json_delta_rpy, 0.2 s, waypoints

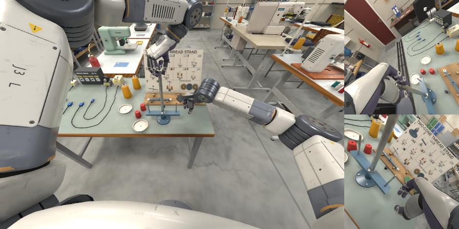R 587 -8 101, 0 0 -100, 90 43 0, 28, tips 15 25 124, 24 69 126, 6 68 125, -10 40 66, -21 39 60. L 578 138 314, 0 0 -100, 39 -92 0, 12, tips 15 -28 124, 24 -53 126, 6 -57 126, -10 -41 66, -21 -39 59. Camera 128 12 558, 66 10 -74, 15 -99 0

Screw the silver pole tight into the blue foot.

{"right": {"position": {"x": -0.2, "y": -0.3, "z": 0.4}, "rotation": {"roll": 0.1, "pitch": 0.0, "yaw": 0.0}, "thumb": {"thumb_x": -0.1, "thumb_y": -0.1, "thumb_z": 0.0}, "index": {"index_x": 0.0, "index_y": -0.1, "index_z": 0.0}, "middle": {"middle_x": 0.0, "middle_y": 0.2, "middle_z": 0.0}, "ring": {"ring_x": 0.0, "ring_y": 0.4, "ring_z": -0.2}, "little": {"little_x": 0.1, "little_y": 0.0, "little_z": -0.7}}, "left": {"position": {"x": -0.8, "y": -1.8, "z": -0.1}, "rotation": {"roll": -0.1, "pitch": 0.3, "yaw": 4.0}, "grip": 0.00, "thumb": {"thumb_x": 1.0, "thumb_y": -11.0, "thumb_z": -2.0}, "index": {"index_x": -2.0, "index_y": 3.0, "index_z": -2.0}, "middle": {"middle_x": 0.0, "middle_y": 5.0, "middle_z": -3.0}, "ring": {"ring_x": 0.0, "ring_y": 0.0, "ring_z": -2.0}, "little": {"little_x": 0.0, "little_y": -1.0, "little_z": -2.0}}}
